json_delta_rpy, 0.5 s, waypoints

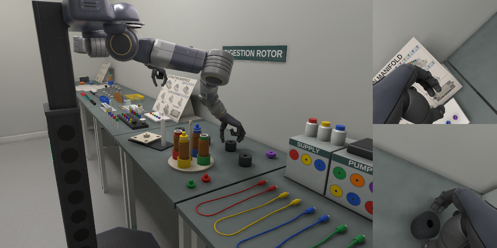R 556 -180 833, 0 0 -100, 92 -38 0, 58, tips 15 11 124, 24 84 126, 7 83 125, -10 40 66, -21 40 59. L 453 379 1032, 0 0 -100, -99 15 0, 23, tips 15 -28 124, 24 -66 125, 6 -66 125, -10 -40 66, -22 -39 60. Base. Camera -173 -1045 1245, 47 83 -29, 87 -50 -1

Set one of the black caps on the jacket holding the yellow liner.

{"right": {"position": {"x": 0.4, "y": -0.1, "z": -18.7}, "rotation": {"roll": 0.1, "pitch": -0.1, "yaw": -0.1}, "grip": 0.31, "thumb": {"thumb_x": 2.7, "thumb_y": 32.6, "thumb_z": -5.7}, "index": {"index_x": -1.7, "index_y": -15.9, "index_z": -1.8}, "middle": {"middle_x": -1.0, "middle_y": -15.8, "middle_z": -2.7}, "ring": {"ring_x": 0.0, "ring_y": 0.0, "ring_z": -3.0}, "little": {"little_x": 0.0, "little_y": 0.0, "little_z": -2.0}}, "left": {"position": {"x": 0.0, "y": -0.1, "z": 0.0}, "thumb": {"thumb_x": 0.1, "thumb_y": 0.0, "thumb_z": 0.0}, "index": {"index_x": 0.0, "index_y": 0.8, "index_z": 0.0}, "middle": {"middle_x": 0.0, "middle_y": -0.1, "middle_z": 0.0}, "ring": {"ring_x": 0.0, "ring_y": 0.1, "ring_z": 0.0}, "little": {"little_x": 0.2, "little_y": 0.0, "little_z": 0.1}}}
